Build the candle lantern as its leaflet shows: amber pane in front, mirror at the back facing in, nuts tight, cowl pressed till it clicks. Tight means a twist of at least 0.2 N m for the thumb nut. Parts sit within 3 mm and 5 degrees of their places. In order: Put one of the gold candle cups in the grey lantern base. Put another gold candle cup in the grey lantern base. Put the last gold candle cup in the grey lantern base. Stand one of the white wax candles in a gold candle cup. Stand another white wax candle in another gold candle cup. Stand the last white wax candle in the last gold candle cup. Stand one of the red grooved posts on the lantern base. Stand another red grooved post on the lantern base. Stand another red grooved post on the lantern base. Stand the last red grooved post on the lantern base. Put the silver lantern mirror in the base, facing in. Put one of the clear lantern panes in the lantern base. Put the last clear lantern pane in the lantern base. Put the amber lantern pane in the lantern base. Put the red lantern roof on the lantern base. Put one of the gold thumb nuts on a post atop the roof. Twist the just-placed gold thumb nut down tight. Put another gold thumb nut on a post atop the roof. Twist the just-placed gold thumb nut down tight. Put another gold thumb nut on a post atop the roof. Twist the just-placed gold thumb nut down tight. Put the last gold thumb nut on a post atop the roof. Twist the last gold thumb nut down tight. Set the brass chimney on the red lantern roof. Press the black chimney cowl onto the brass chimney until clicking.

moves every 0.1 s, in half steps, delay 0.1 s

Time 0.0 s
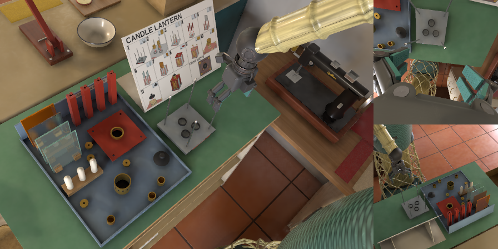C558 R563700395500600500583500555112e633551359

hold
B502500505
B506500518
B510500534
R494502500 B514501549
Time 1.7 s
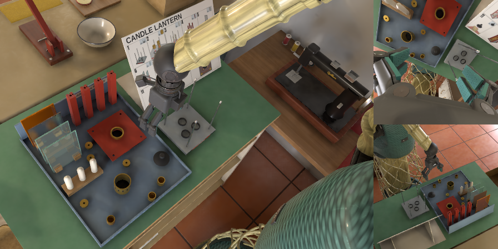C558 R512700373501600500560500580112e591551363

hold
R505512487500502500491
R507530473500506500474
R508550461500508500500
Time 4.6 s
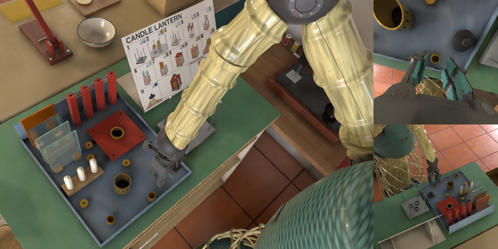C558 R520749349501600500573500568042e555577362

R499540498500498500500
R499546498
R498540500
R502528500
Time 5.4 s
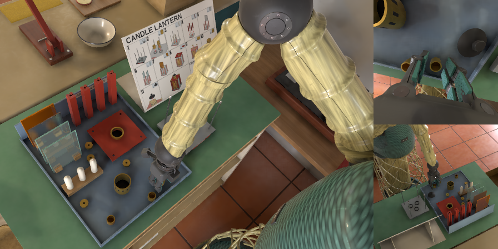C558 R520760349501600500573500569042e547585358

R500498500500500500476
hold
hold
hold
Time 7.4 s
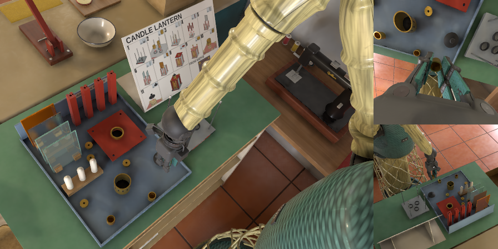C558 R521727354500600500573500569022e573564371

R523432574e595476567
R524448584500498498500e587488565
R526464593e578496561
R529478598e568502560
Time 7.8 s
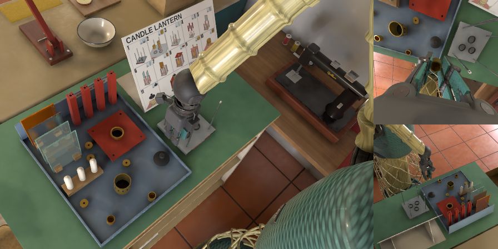C558 R527712373501600499572500570022e599559389

R529490600502500500500e558508556
R529508600e545516552
R527524597e531524551
R525544589502498499500e509530548
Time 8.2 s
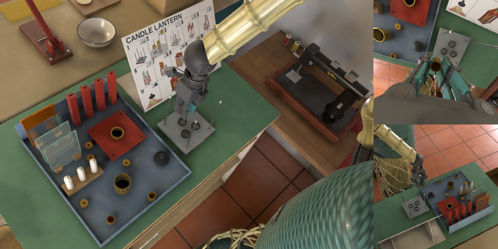C558 R532712393500600499572500570022e608561400

R522564576
R517584558
R511596540
R504600524e429550520
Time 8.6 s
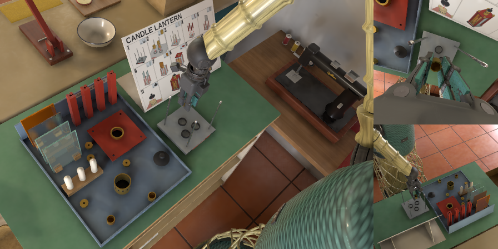C558 R536728408501600499571500570022e606569410

R503602511
R501590504
R500572500
R500546498
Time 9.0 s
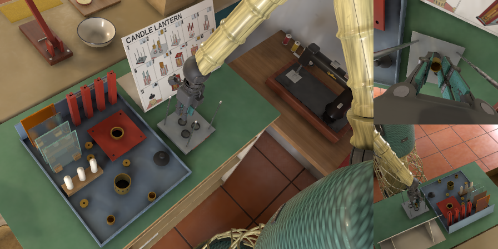C558 R537748410501600500571499570022e590580413

R502524499
R500508500
hold
hold
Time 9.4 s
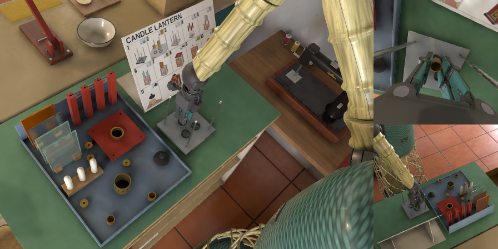C558 R537753410501600500571499570022e584584412

R500500498
hold
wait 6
R502504499
R503508495500500502500
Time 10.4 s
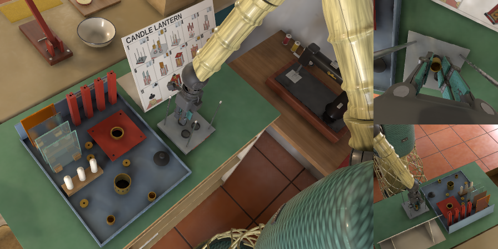C558 R537753410501600500571499570022e583584412

R501508494
R500508498
R500510500
R500510500
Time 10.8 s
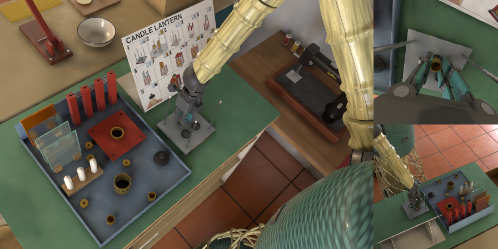C558 R538755409500600500571500570022e581585411

R500510500
R500510500
R500506500
hold
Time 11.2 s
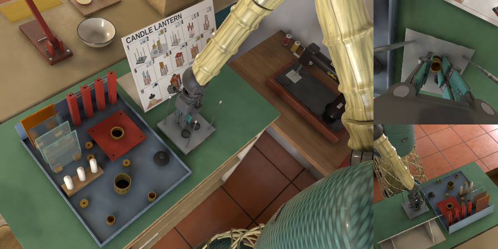C558 R537757409500600500571500570022e580586411

hold
R500500498500500500512
hold
hold
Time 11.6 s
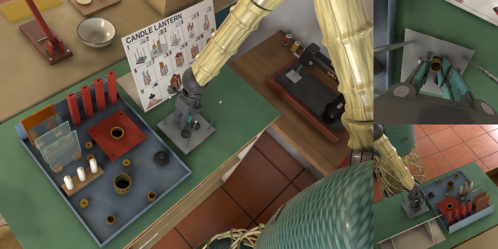C558 R537758409500600500571500570027e579587411

hold
hold
R500480500e525490508
R500450500
R502422500
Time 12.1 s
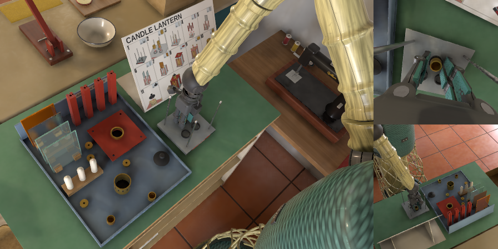C558 R537756409500600500571500570034e581586412

R500404498
R500398498e590448502
R499396498e593454500
R498396493e584456492
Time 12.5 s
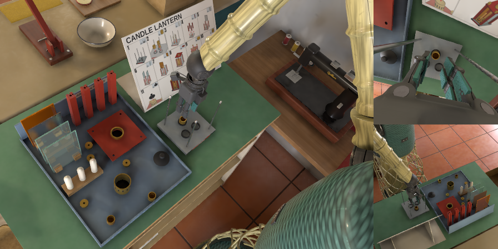C558 R538736409499600500571500570034e599574411

R493396486e574460485
R482402473e555464477
R472412456e532468469
R462434437e501472463
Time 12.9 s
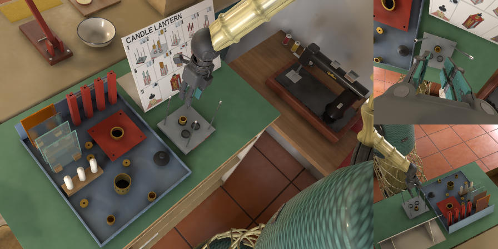C558 R536714406499600500571500570034e615565408

R453460422499500498503e469480459
R447488415e443488457
R446510412e428496457
R447526413e420504457
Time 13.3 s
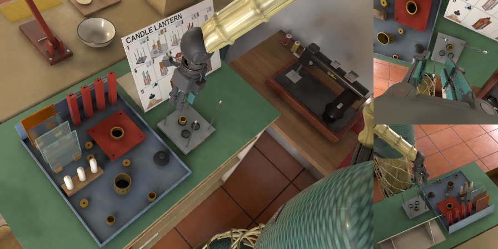C558 R527704390500600500571500570037e610560398

R449536413e416510456
R449540415e415514454
R449542415498502501500e415518452
R449542415e417520451
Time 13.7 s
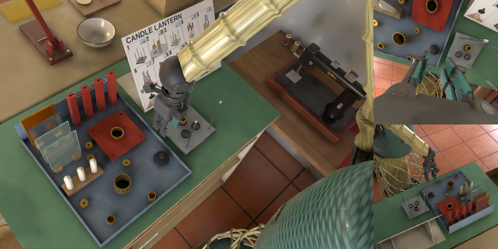C558 R516711371501600500571499570037e591561387

R449542415500500502503e420524447
R449542415e423526446
R451542416e427530445
R451540416
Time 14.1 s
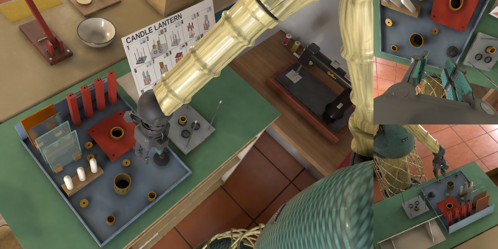C558 R503721350501600500572499570040e569568371

R449540415498502500500
R449540415
R451542416e438540443
R451542416e442542444
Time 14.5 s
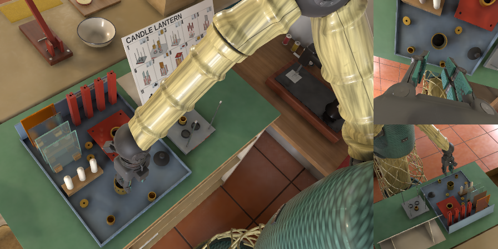C558 R494729334502600500572499569040e558574361

R452544418e444546451
R460552437e447556481
R476564463e452564511
R490558483e464554520
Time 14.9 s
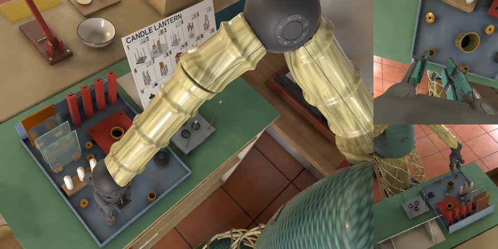C558 R484739317502600500572499569040e546584352

R497538495e479534517
R500516500e492518517
R502506500e498510516
Re499504512
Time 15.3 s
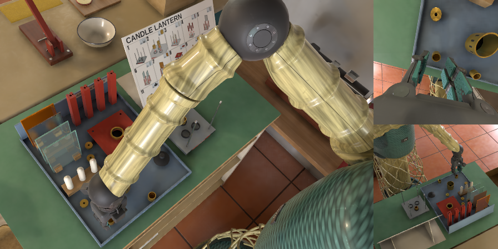C558 R482748314501600499572500569040e540593355

hold
hold
hold
hold
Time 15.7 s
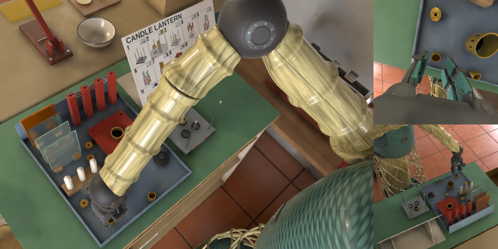C558 R482749315501600499572500569040e540594357

hold
R500520502e490520508
R498542501502502500500e481538518
R498550501e478546523
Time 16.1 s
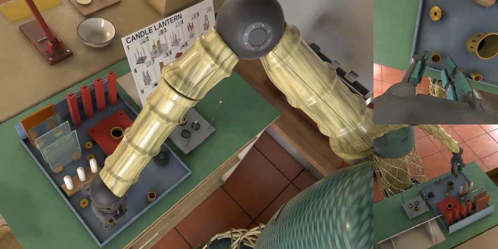C558 R483752315501600500572500569040e539595358

R498542501e482542522
R500528502e489530520
R500514500e494520515
R500506500e498508510
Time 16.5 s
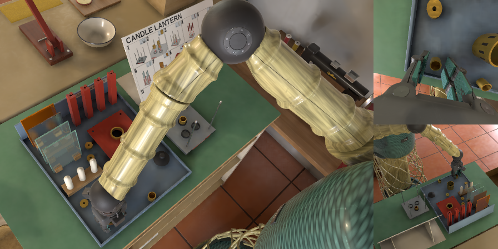C558 R482760315501600500573499568040e535604363

Re500502502
hold
R500500498500500502478
hold
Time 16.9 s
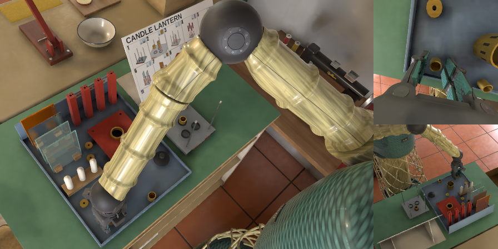C558 R482760315501600500573500568040e535606364

hold
hold
R500496502
R500480500500500500493
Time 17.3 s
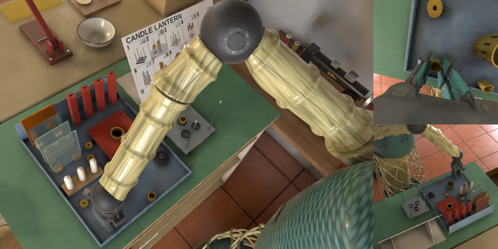C558 R482760315500600500573500568023e535605363

R500464500500500500504e514480510
R500460500e517480515
R502464499e514482510
R502480500e509490506
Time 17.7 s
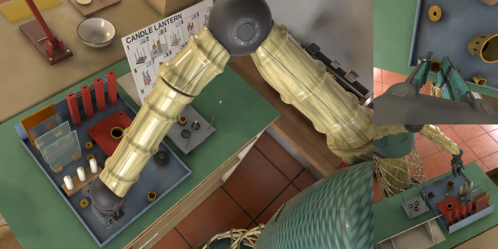C558 R482753315500600500573500568023e538601365

hold
R500500498
hold
hold
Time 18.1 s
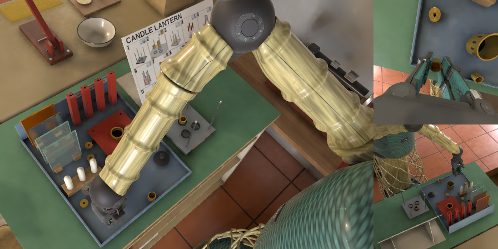C558 R482751315500600500573500568023e539600366

hold
R501474502
R508448510
R527440533500502500500e543456535
R545444559500506498500e555452553
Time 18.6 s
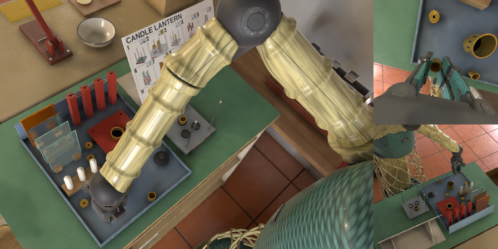C558 R483746316500600500573500568023e542596367

R554448573500506498500e564450557
R555450578500506500500e570452559
R555452576500506500500e574456560
R557452576500506498500e575460556
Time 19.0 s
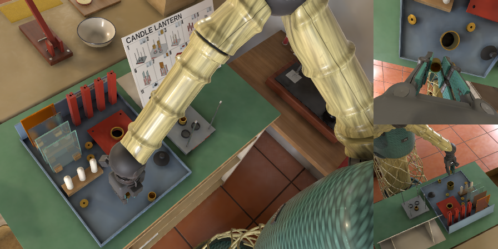C558 R493734331499600500576501565023e556585379

R557452578500506498500e579462555
R555452578500506498500e583466556
R557452576500506498500e588468553
R557452576500508498500e592470552
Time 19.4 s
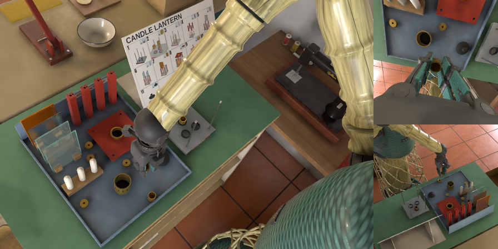C558 R506723348499600500579501562023e573576392

R557452576500508498500e595474550
R557452578502506499500e598478547
R557452578502506499500e602482546
R557454578500506498500e603488542
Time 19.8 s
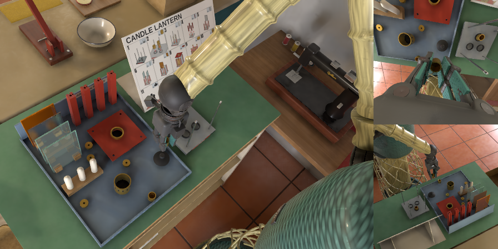C558 R520711367499600500582501557023e601569406

R558464580500506500500e601492540
R560476583500506498500e596500538
R558502580500506498500e574508535
R553534575502506499500e550516533
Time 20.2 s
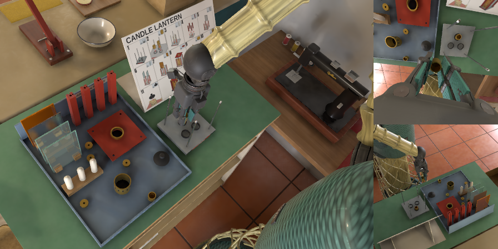C558 R531705383499600499584501554023e618569414

R539566557502506499500e508524527
R526590537e469528519
R512602519e437528513
R504606507502502500500e420532507
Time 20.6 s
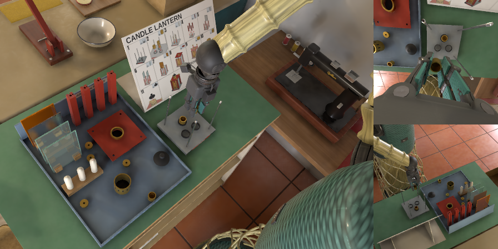C558 R540718395500600499586500551023e621574420

R501606502e411536503
R500602502e409540500
R500592502e417538496
R498576500e430536493
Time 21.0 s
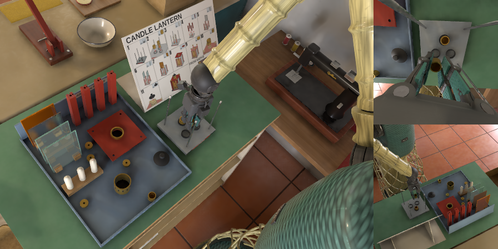C558 R541743397500600500587500550023e598585421

R500550498
R500524498
R500508500
R498502500
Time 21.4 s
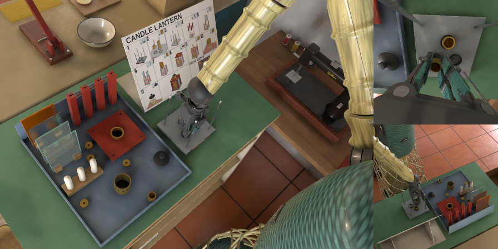C558 R541753396500600500587500550023e591588420

R500500500
hold
hold
hold
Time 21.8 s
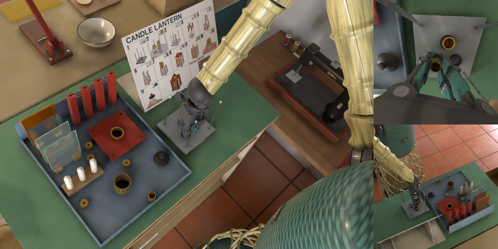C558 R541753397500600500587500550023e591588420

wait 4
R498504500
R498510500
R498510500
R498510500
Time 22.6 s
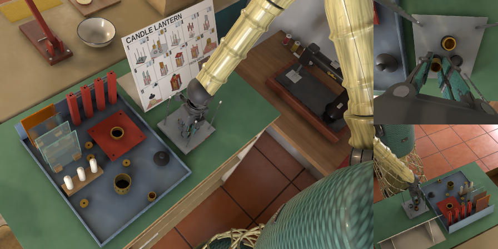C558 R541754397500600500587500550023e590589420

R500510498
R500510498
R500508500
R500508500
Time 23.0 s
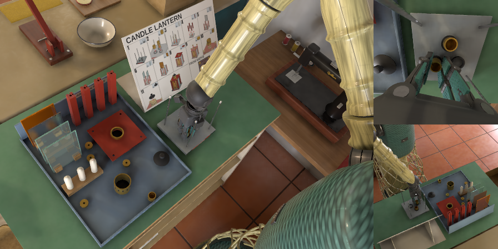C558 R540757397500600500587500550023e587590419

R500506500
Re501504504
hold
hold
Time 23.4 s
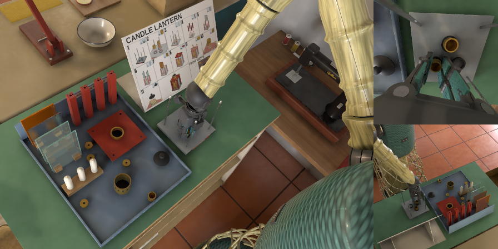C558 R540758397500600500587500550023e586591419

R500500498500500500511
hold
hold
R500500500
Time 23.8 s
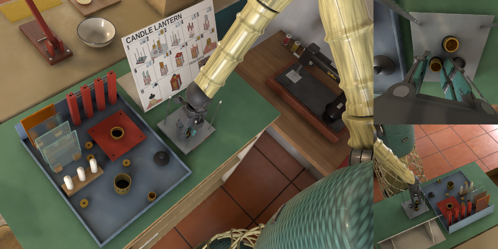C558 R540758396500600500587500550034e586591420

R500496500
R500474500
R500444498e550472506
R500418498e574460508
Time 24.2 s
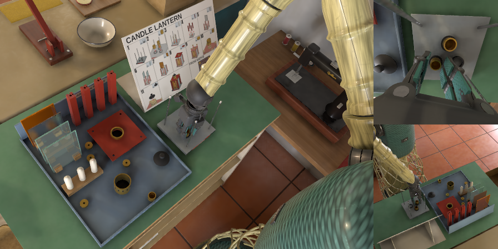C558 R540754397500600500587500550034e588589420

R502404500e587456505
R500398500e592458502
R499396498e591460500
R499396498e585464496
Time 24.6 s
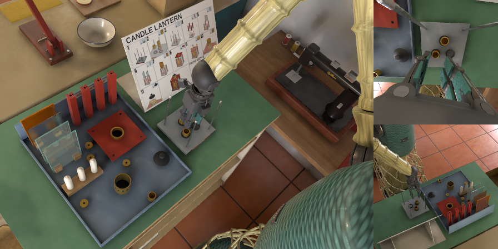C558 R540733397499600500587500550034e607580421

R499396496500498498500e578468493
R491404477500490498500e556474489
R480418458499480498503
R467460434499470498500
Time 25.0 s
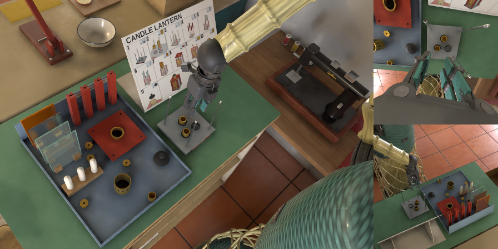C558 R539711393500600501584500554034e624572419

R457502417500464500500e436502482
R454530410500460500500e411512484
R458542413500460500500e403518482
R459548416498462500500e400522479
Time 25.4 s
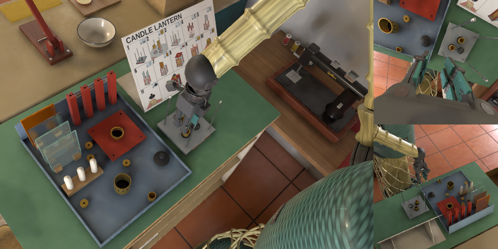C558 R531712376500600501566499575037e613571415

R460548414498462500503e401528475
R460548414500460500500e403530474
R460548414500460502500
R460548414498462501500
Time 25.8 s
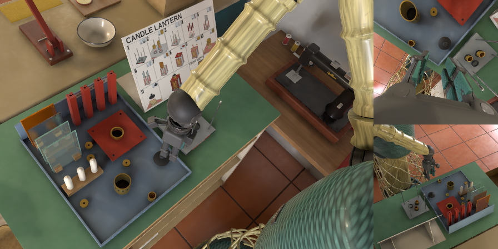C558 R522722357501600501541499591040e591577409

R459548416498462500500e406540462
R462556421500464500500e410544465
R468564430500468502503
R480574456498480501500
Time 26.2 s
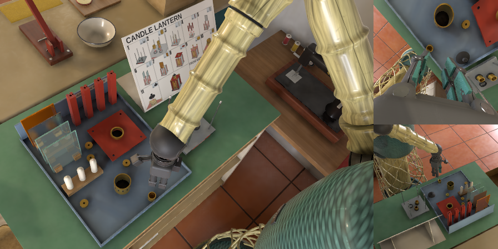C558 R514733339501600501514499599040e570585400

R492578484e442544477
R499562498e460534486
R500536500500500502500e479518493
R500516500
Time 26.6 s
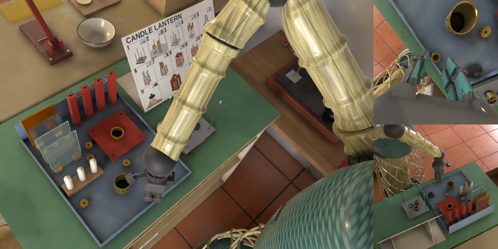C558 R513748335501600500508500600043e557594394

hold
R500500500
hold
hold
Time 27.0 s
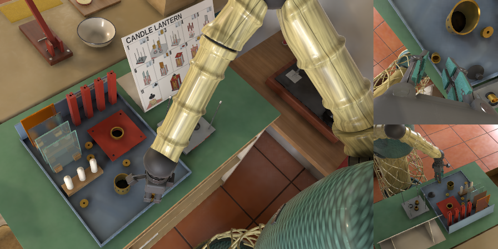C558 R513749335500600500508500600043e556595393

hold
R500520500500500500492
R500540500500500500490
R500546500
R500540500e477526494
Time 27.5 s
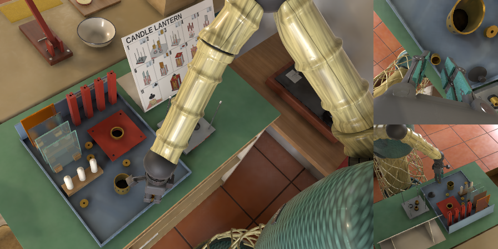C558 R513753335500600500508500600033e553597391

R502528500e486520499
R500516500
hold
hold
